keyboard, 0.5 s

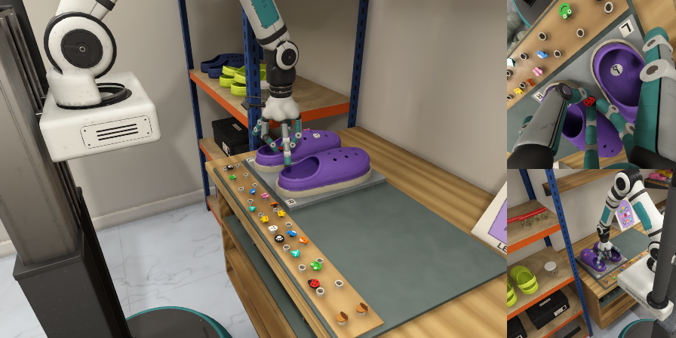R 59 429 887, -1 100 -1, 92 1 39, 17, tips 0 -17 146, 105 -35 136, 10 12 146, -10 14 146, -103 -34 137. Base. Camera 541, -2 49 87, 100 5 0

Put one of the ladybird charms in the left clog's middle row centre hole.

> d86 r39 w85 k3 e16 j4 x15 index -5 2 3 little 1 0 1
